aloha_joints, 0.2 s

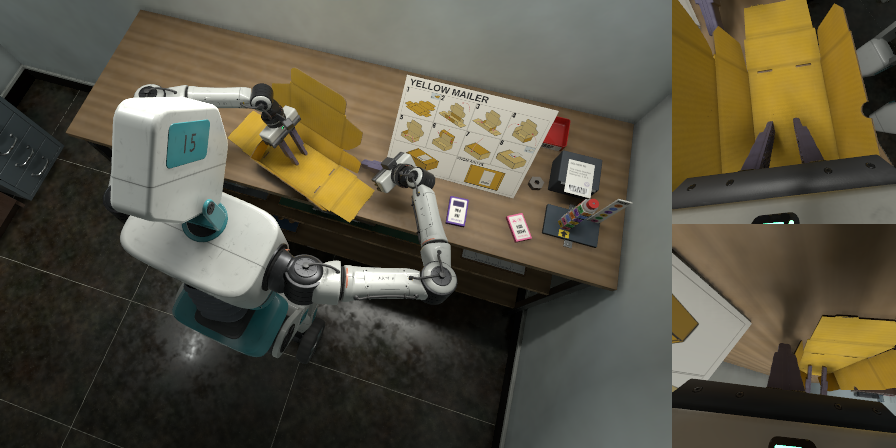R joints 65 67 -78 96 -57 47 -62, 512 -210 833, 27 72 -64, -94 35 0, 0. L joints 84 27 -91 91 -81 69 -42, 459 9 818, -8 -37 -93, -97 23 0, 35. Torso joints 284. Base. Camera -85 -419 2035, 29 17 -94, 41 -91 -4
[1.471, 0.473, -1.595, 1.589, -1.406, 1.209, -0.733, 0.28, 1.139, 1.178, -1.369, 1.682, -0.998, 0.812, -1.075, 0.00, 0.284, 0.000, 0.000, 0.000]

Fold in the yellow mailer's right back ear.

[1.454, 0.472, -1.605, 1.585, -1.418, 1.193, -0.738, 0.28, 1.094, 1.195, -1.368, 1.781, -0.957, 0.696, -1.089, 0.00, 0.283, 0.000, 0.000, 0.000]
